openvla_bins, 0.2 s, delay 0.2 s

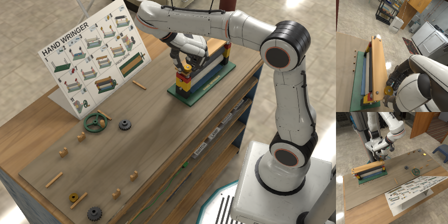R 71 -165 1388, 0 63 78, 96 -21 17, 25, tips 23 43 176, 33 90 178, 9 88 177, -14 61 80, -31 59 72. Camera 1172, 1 -63 -78

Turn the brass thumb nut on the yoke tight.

128 128 128 129 87 78 52 128 128 128 127 129 128 128 128 128 128 128 128 128 128 128
